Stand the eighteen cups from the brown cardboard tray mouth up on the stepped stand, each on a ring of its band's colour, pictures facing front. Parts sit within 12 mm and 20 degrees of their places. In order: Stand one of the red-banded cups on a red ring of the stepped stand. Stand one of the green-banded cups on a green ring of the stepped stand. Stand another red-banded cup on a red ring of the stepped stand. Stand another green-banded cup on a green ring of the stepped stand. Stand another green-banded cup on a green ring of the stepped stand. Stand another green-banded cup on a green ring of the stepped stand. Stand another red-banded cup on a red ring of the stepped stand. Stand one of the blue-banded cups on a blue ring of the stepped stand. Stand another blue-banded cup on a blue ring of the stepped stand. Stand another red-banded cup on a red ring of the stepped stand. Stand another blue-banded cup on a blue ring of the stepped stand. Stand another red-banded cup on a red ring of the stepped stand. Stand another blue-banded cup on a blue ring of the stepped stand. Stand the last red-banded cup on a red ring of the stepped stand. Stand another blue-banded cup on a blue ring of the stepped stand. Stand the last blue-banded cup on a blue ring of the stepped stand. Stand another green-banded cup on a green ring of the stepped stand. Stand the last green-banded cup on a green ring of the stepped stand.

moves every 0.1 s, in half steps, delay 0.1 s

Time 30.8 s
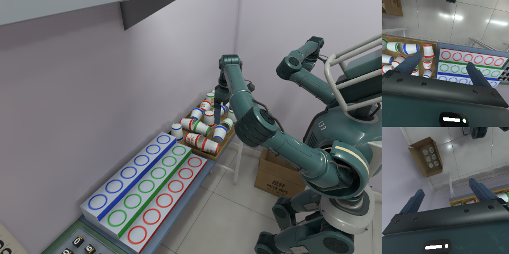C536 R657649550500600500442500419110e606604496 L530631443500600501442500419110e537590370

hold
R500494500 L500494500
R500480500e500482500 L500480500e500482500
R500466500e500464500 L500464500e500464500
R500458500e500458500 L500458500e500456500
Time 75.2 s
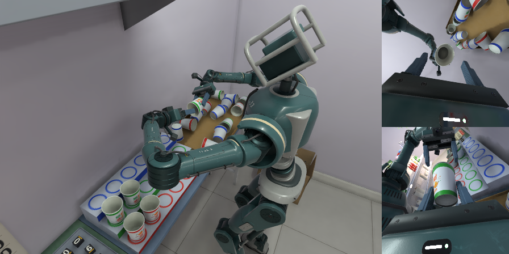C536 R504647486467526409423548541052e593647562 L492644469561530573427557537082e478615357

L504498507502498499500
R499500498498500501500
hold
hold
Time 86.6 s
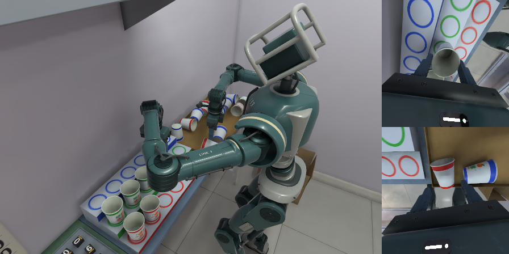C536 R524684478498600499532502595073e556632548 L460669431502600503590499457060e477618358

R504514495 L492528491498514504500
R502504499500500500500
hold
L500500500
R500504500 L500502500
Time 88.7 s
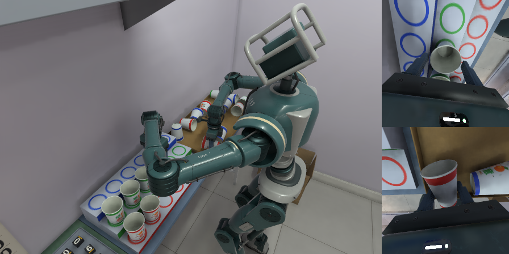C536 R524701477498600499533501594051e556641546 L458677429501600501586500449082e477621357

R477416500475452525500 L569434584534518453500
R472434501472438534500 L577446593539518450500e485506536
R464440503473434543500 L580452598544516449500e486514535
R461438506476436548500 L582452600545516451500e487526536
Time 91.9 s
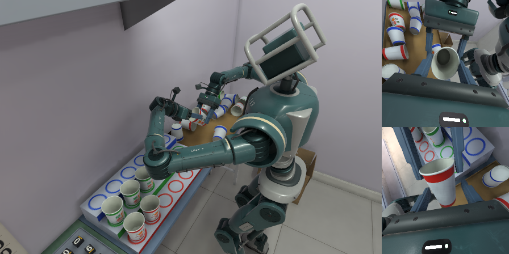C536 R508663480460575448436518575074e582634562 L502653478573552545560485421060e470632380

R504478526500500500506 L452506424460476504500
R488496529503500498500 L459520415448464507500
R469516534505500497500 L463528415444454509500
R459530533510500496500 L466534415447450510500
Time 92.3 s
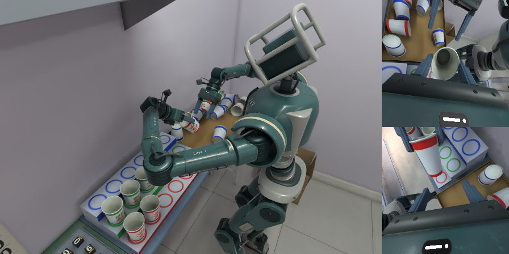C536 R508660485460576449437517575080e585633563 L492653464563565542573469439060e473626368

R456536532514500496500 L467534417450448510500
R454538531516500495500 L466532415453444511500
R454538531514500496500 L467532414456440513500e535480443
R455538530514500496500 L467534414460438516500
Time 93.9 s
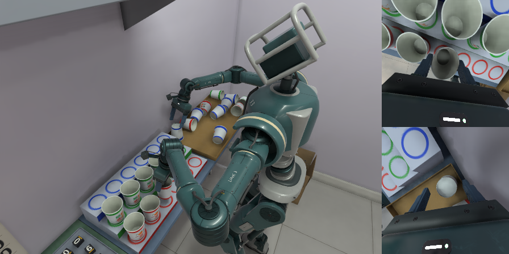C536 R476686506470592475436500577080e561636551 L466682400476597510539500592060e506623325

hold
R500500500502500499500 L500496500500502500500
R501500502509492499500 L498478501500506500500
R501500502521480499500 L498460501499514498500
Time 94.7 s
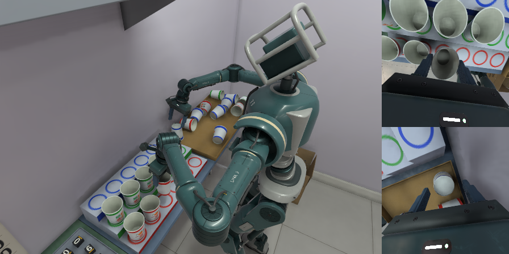C536 R476686507476597491420485558080e556632548 L466674400482597513563501578060e507623325

R501500506546446483500 L501490502502578499500
R503498508546446479500 L502510503504578500500
R503498508542450476500 L501524502507576500500
R500498504537454477500 L503530501507570500500e500506500
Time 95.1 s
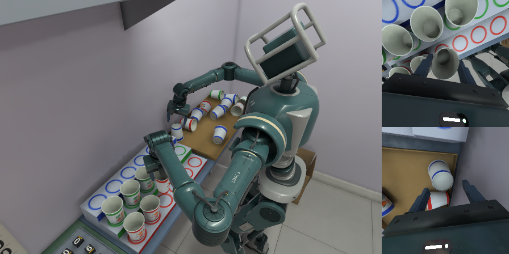C536 R476687509486597518402483514080e547625540 L467672400494598521595499530060e507623324

R499496498528464480500e469478463 L503538501506548501500e498508501
R497496492518478487500 L501542502503524501500e500504500
R499498494507490493500 L500526500503508501500e500500500
Le502500499
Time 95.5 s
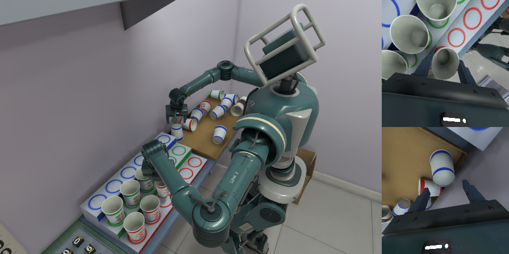C536 R476686509492593536401498485080e541621532 L467680401503597525600499494060e507624325

hold
R499500498 L500500500
hold
R500504500 L500502500
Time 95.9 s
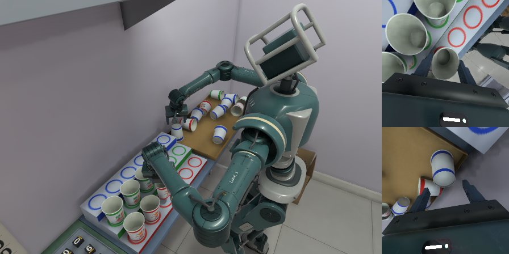C536 R476686508493593536401499484080e541621531 L467681400503597526600499493060e507624324

R501520502 L500512500
R501538502498500501500 L502526499
R500552500 L501534497501502502500
R501554502 L499536498
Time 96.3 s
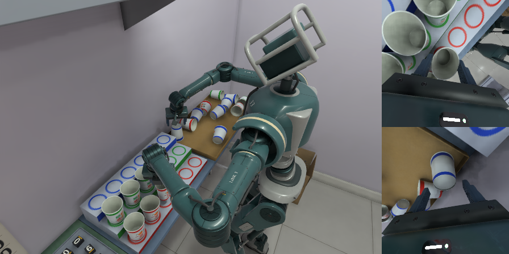C536 R476690508493593536401499484080e541623531 L467684400503597526600499493060e507624324

R500546500 L500532500
R500532500500500500471 L500526500500500500522
R500516500
R500504500 L500504500
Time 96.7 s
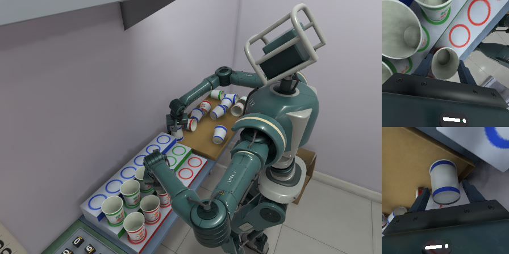C536 R476700508493593535401499484077e540629530 L467691400503596526600499492060e506624325

hold
hold
hold
R500496500 L500496500
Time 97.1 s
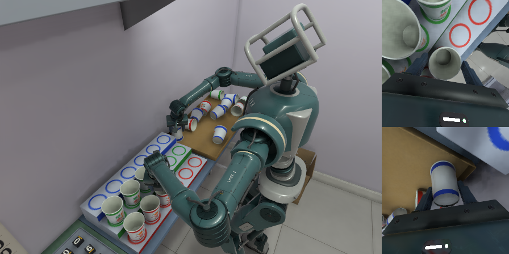C536 R476701508493593535401498484056e540629530 L467691400503596526600499492082e506624325

R500474500 L500478500
R502448499498502501500 L501454502503500498500
R510424496489504505500 L504430510515502493500
R521414492478510509500 L508414521526502486500
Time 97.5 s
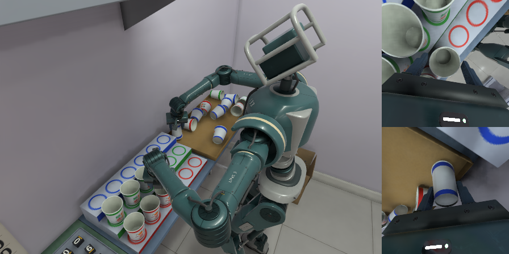C536 R476695508492593535401498484053e541626531 L467686400503596527600499492082e507624324

R531420485458518517500 L519414545538502478500
R537436479442524520500 L528424572548504475500
R541446479435528520500 L535440589550504474500
R544448477431528517500 L537452597550502474500
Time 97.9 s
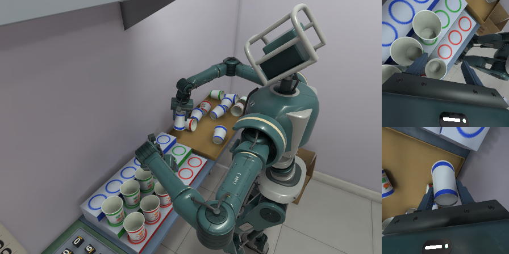C536 R482678505484598508401484499052e552621545 L471669410517584552598487488082e509623323

R550448474429528514500 L539462600551502473500
R551448475428526510500 L541466599550502474500
R551448475428524505500 L540466598550502474500
R551444475426522502500e558526521 L539466600552504474500e453498534
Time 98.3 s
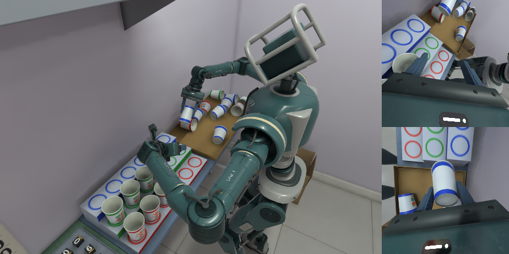C536 R493666500470588464406480529052e573628559 L480659431532555577594474478082e503624327

R551442473426520499500e589540522 L538466599552502474500
R549442469425518497500e584548513 L533466595551500475500
R537448461424514496500e563552503 L536470591548502475500
R517454452430510494500e536546497 L530470582543502478500
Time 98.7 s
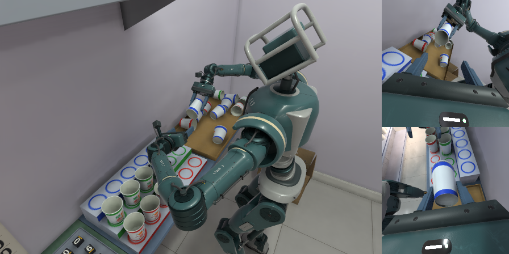C536 R504654494461558428413502548052e593636564 L489651453542514590588467464082e492625336

R496470448449506494500e501542490 L525478567532500483500
R483488454472502496500e479530489 L519486549520498490500
R486498471486500500500 L511492526
R494500490
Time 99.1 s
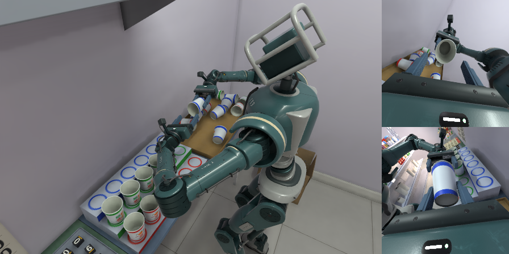C536 R504647484459529414415523548052e594644563 L494646467543487590583466456082e483632348

hold
R500500500
L498502497500500500505
L486506481492500505500
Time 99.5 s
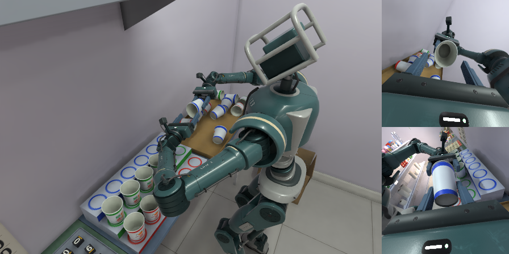C536 R504646483459527413415524547052e593645562 L495646468542486590583466456082e482632349

L468514461481500512500
L450522439469502519500
L437528422458502527500
L430530411451502531500
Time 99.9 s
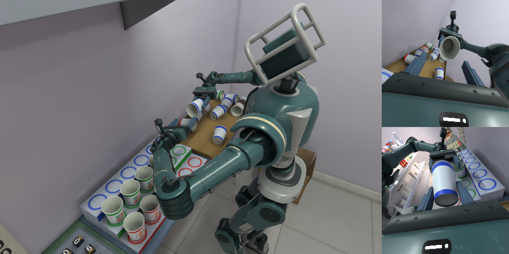C536 R504647483459527413415524547052e593645562 L488649460543502590586468460087e486627343

L424534406447502533500
L423534404447504533500
L422534402447506533500
L422532402447506533500
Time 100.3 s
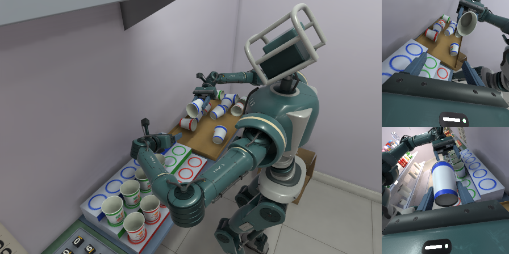C536 R504647483459527413415524547052e594645562 L472656440539544581592476469087e493622335

L420530399446506531500e498482504
L420528399448508530500e490482511
L419528397446508531500e486480516
L419526397445508530500
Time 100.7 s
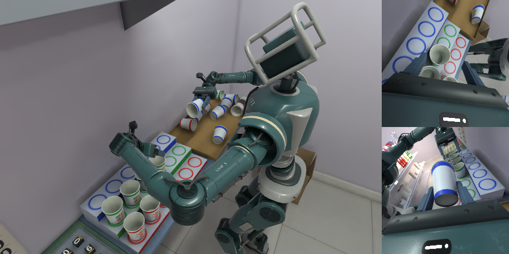C536 R504647483459527413415524547052e594645562 L455662418527579556595487473087e493619335

L419522397445510530500
L421522396444510528500
L420522394444510528500
L421520396446510527500
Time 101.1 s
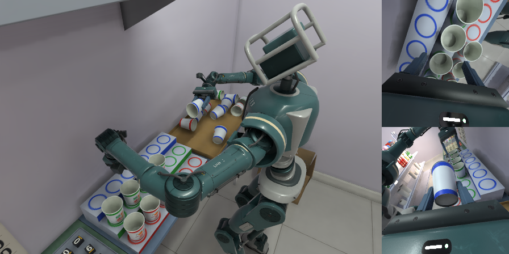C536 R504647483459527413415524547052e594645562 L437667396510598519596496471087e490616339

L425516403448510523500
L437512422461508517500e486490518
L454510446476506510500
L475504471487504506500
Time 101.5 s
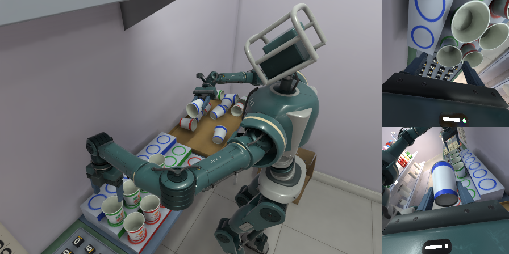C536 R504647483459527413415524547052e594645562 L422671375494599484594500466087e487614342

L492502491
hold
hold
hold
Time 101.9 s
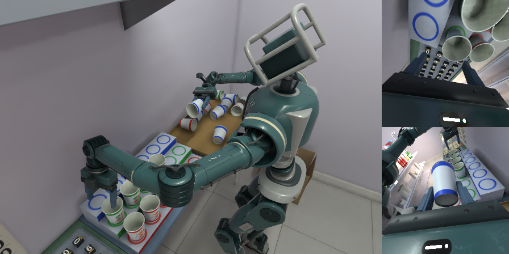C536 R504647483459527413415524547052e593645562 L418672372491597479593501464087e486614343

L518498522510498496500
L536494546521498492495
L553488570534496483500
L569484591546494479500
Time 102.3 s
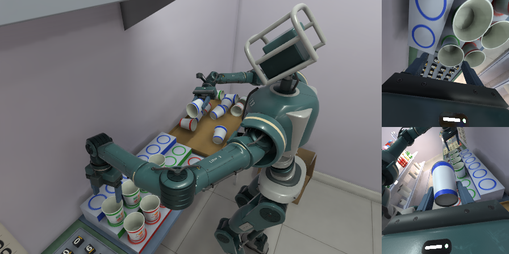C536 R504647483459527413415524547052e593645562 L424671378495599489594501465082e487615342

L577482600551494475500
L582480604554494473500
L583478606556494472500e515508483
L581476607556494472500e515506483
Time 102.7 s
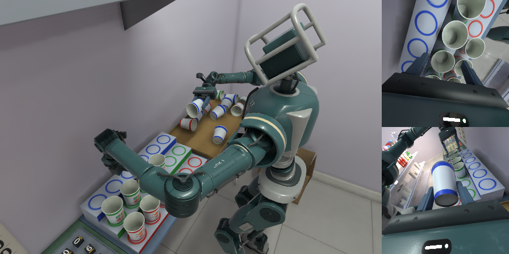C536 R504647483459527413415524547052e593645562 L440667400513596526595496469082e490617338

L580472606555494470500
L582472604556494469500
L578472602555496470500
L578470602554496469500
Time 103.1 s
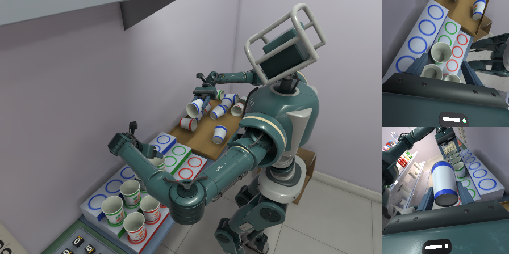C536 R504647483459527413415524547052e594645562 L458661423530573562594488469082e493619335

L577468600554496469500
L576468599555496470500
L578468598554496469500e482512516
L576468594554498469500e470514528
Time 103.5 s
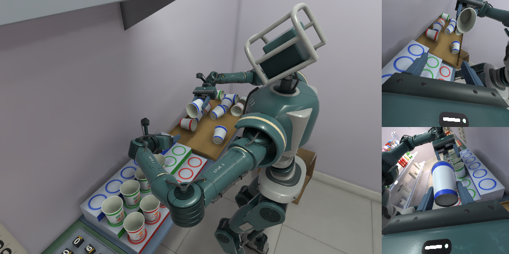C536 R504647483459527413415524547052e593645562 L475654444541535584591480464082e493622336

L572468592552498470500e465524538
L566470586549496472500e461538548
L553478570535498480500
L539486551520498487500
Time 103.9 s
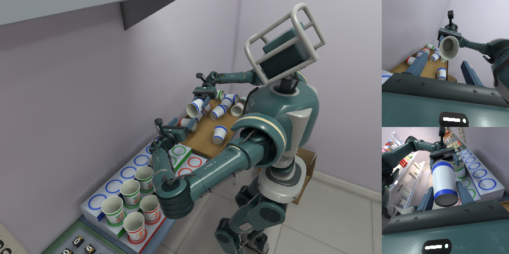C536 R504646483459527413415524547052e593645562 L491647463543494590586475457082e485627344

L522492528510500494500
hold
hold
hold
L506498513502498499500
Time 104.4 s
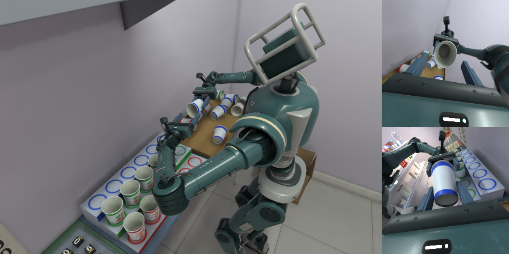C536 R504647483459527413415524547052e594645562 L495646468543486589585475455082e482631349

L513494528503498498500
L518492536
L518492536502500499500
L515494531
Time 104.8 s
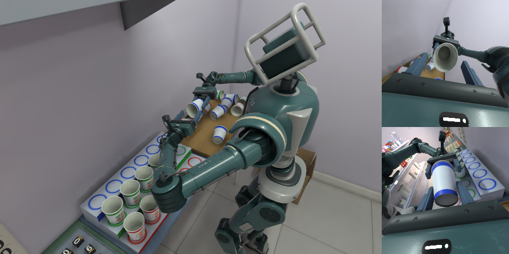C536 R504647483459527413415524547052e594645562 L497645473542485589586475455082e480633353

L513496525500500500477
L507498515500500500500
hold
hold
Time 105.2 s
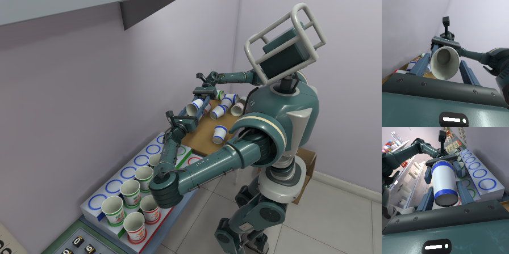C536 R504647483459527413415524547052e594645562 L500644479542484589585474455072e478635357

hold
R500500500500500500497
R500500500500500500523
hold
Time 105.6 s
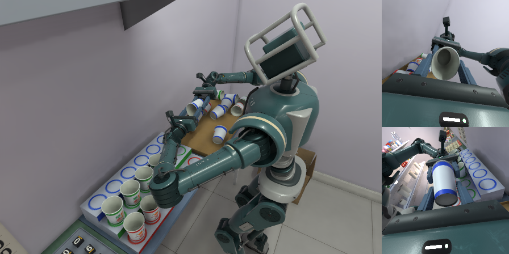C536 R504647483459527413415524547051e594645562 L499644479542484589585474455060e478635357

hold
hold
hold
hold
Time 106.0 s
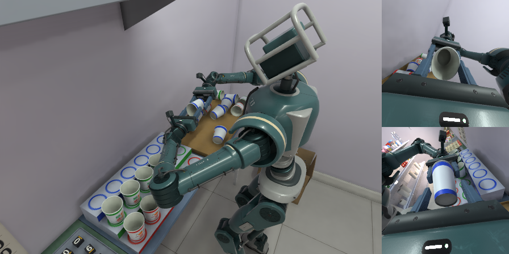C536 R504647483459527413415524547073e594645562 L500644479542484589585474455060e478635357

R501500506 L498500497
R510494527 L486504474e508484479
R517490550501502494506 L473510449494500499500
R515502566501512471500 L449514430474500493500
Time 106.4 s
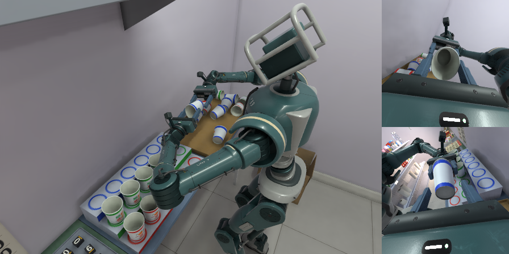C536 R505646487459527413415524547074e595645563 L497644475542484589585474455060e479634355

R509514575501522445500 L430518419453500485500
R503522569502528432500 L420520418441496481500
R500526564503534430500 L417520420434490478500
R499528562503540430500 L413520422431484477500
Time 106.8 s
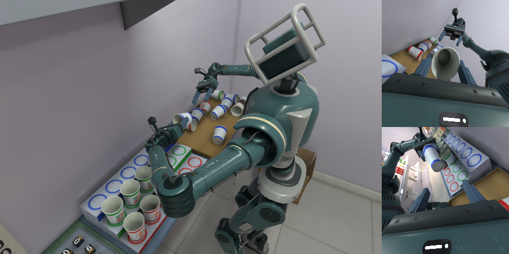C536 R507649502459545420441554560080e601637565 L482648458540512591582451470060e486623342

R499528562504546431500 L411520421432480479500
R497528563505550433500 L410520420433474480500
R495528564505554436500 L409518418434470482500
R497530563506558442500 L406516415436464484500
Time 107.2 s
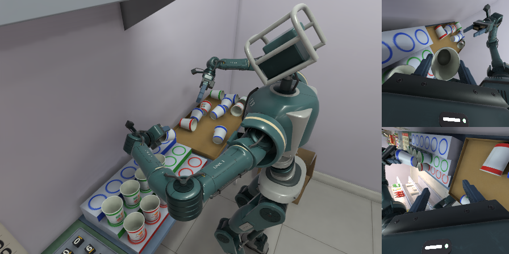C536 R507655514462565434490569572080e601629566 L466652443532545583575434507060e492618337

R500530564508562445500e489464502 L406516415438458487500
R499532562509566450500 L408516414440454491500
R499534562510570451500 L405514413442452494500
R498538560510572456500 L405512413445448499500
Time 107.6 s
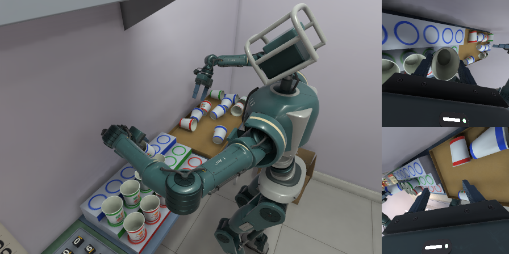C536 R506661528467582454551557565080e599623566 L446655424516576562558442557060e491613338

R497540556512574462500 L405510413448446504500
R500548549515576467500 L403510410451444509500
R500554542516578473500 L403508410455442514500e481488526
R501558528517578478500 L406510410458440519500e479492527
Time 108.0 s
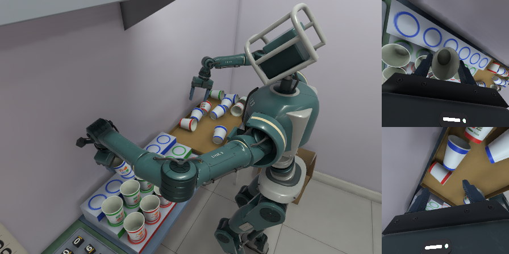C536 R506672541475595481594529521080e595620566 L423658402493596528523475594060e488608343

R502556515515574483500 L411514419463444521500e482492528
R503554508514562489500 L432526436473460517500e482504523
R501548506511544495500 L458538463484478512500e489514512
R501530502506522499500 L480528484493490507500e495514503
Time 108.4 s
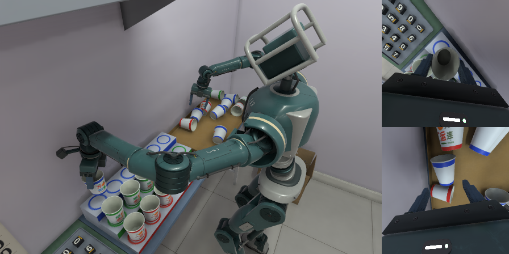C536 R506684545482598503595518475080e589620565 L407663387476597500490498599060e484608348

hold
L498500501
R500500500500500500500
R500504500 L498502501
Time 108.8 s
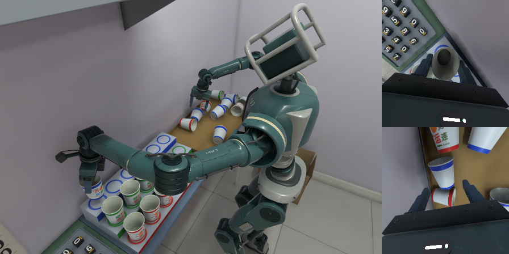C536 R506687545482598505594518470080e587621564 L405665386474597497487500599060e483609349

R494526501502498499500 L497510499
R487552501 L497522499500502500500
R483570503501498497500 L497532499500504500500
R486578504 L497536499
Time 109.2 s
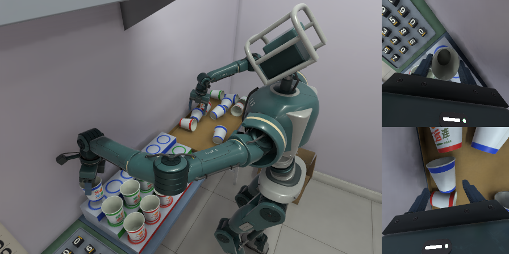C536 R505694545483598506594518471080e585623564 L405668386474597497488500599060e483610349

R490568504500498500500e481524493 L500532500
R492546503501498502470 L500526500500500500522
R497522502 L500514500
L500504500
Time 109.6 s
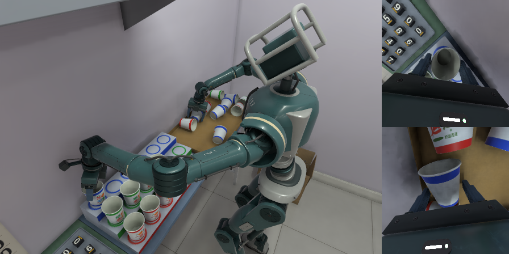C536 R502707546483598506594518472074e581629562 L405675385474597497489500599071e482612349

R500500500
hold
hold
R500496500 L500498500
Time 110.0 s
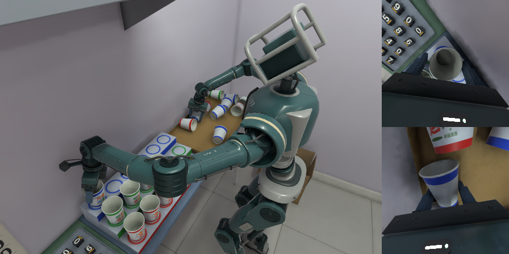C536 R502707546483598506594518472056e581629562 L405675385474597497489500599082e482612349

R503476498 L500478500
R507452496 L502454503502500499500
R513428483498488501500 L524440523506496491500
R515418467497474502500 L550440549512490481500
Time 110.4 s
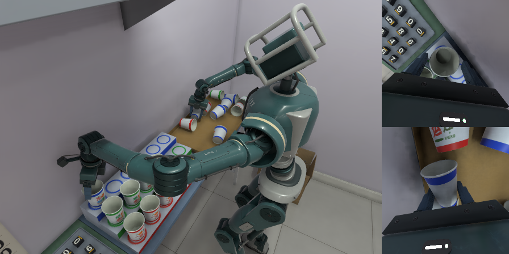C536 R503700545483598506595518473052e582627563 L405668386475597499489499599082e483611349

R511430453495452503500 L572454573516486473500e497476511
R507450446496434505500 L586472585518484468500
R503464441496426509500 L591486589518482465500
R501468438497424514500 L592490591517482463500
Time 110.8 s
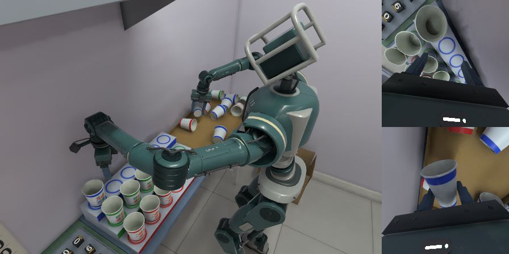C536 R506686534479598496597521512052e586622564 L422659402495599509477490597082e483607350

R503472437499424517500e508494502 L594492590515482464500
R504474434500424519500e506494501 L595490592514482463500
R502474435501426521500e503498501 L595490592516484462500
R501474433502428522500 L593490593515484460500e489500524
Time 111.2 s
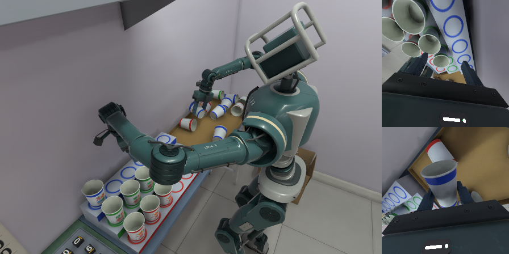C536 R506680520473594482572533562052e588621565 L442657422519596521461488591082e481606354

R501474433503428527500 L593488593512484459500e486498527
R502474435504428528500 L593488593511484460500e486498527
R504474434506430532500 L593488593511484460500
R502474432505432535500 L592486591509486461500
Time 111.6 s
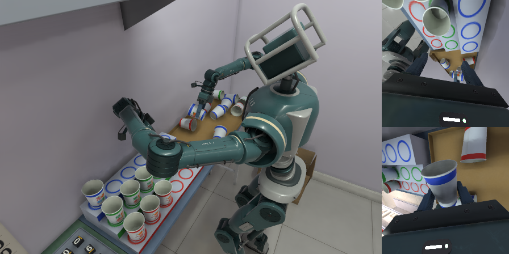C536 R506674506468589468522539589052e588621564 L462654442542584533448493585082e478606359

R502476435506434536500 L591486589508486460500
R502476435507434538500 L590486590507486458500
R502474435508436540500 L588486589507488458500e483512544
R503474437508442540500 L584486585506490461500e484512546
